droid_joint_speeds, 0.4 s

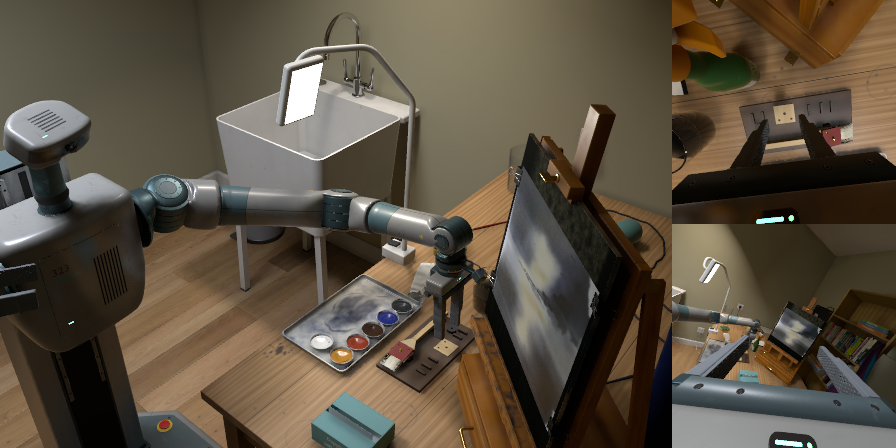R joints 70 55 -1 121 -66 71 -10, 459 -235 597, 42 91 -7, 87 -38 33, 128. L joints 64 57 -48 71 -110 101 5, 654 580 77, 5 0 -100, -3 -100 0, 55. Torso joints 602. Base. Camera 1231 -493 1147, -55 63 -54, 76 65 -1

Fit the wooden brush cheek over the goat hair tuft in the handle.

[0.00, 0.00, 0.00, 0.00, 0.00, 0.00, 0.00, 0.00, -0.13, -0.03, -0.02, -0.04, -0.02, -0.16, -0.01, 0.57, 0.000, 0.000, 0.000, 0.000]
